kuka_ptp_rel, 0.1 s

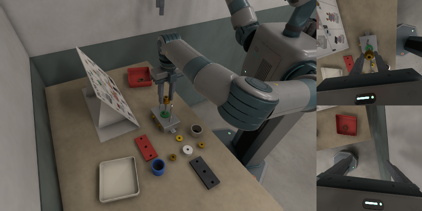R joints -18 131 26 87 128 -94 14, 521 -501 347, 0 0 -100, 0 -100 0, 128. L joints 108 24 -98 101 106 -87 6, 574 64 147, 0 0 -100, -94 -35 0, 39. Torso joints 629. Base. Camera 705 638 694, -12 -70 -71, -99 15 2

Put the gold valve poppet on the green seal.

L: PTP_REL {A1 -1.32, A2 0.00, A3 -0.60, A4 0.34, A5 -1.43, A6 0.96, A7 0.31}
L: GRIP(33.5)
